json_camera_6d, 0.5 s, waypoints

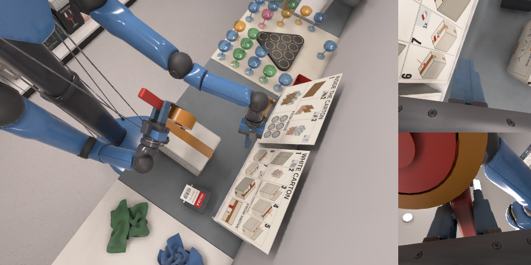R -125 -100 656, 33 -94 -6, -76 -31 57, 26. L 213 53 830, 0 73 69, -91 -28 30, 0. Base. Camera 1105, 7 -32 -94
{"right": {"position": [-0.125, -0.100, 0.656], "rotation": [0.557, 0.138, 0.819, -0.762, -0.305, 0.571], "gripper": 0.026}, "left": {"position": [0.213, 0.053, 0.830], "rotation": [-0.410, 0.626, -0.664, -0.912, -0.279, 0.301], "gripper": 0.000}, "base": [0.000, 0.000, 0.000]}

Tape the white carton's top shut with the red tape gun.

{"right": {"position": [-0.020, -0.029, 0.640], "rotation": [0.426, 0.216, 0.878, -0.791, -0.381, 0.478], "gripper": 0.000}, "left": {"position": [0.213, 0.053, 0.830], "rotation": [-0.411, 0.625, -0.663, -0.911, -0.280, 0.301], "gripper": 0.000}, "base": [0.000, 0.000, 0.001]}
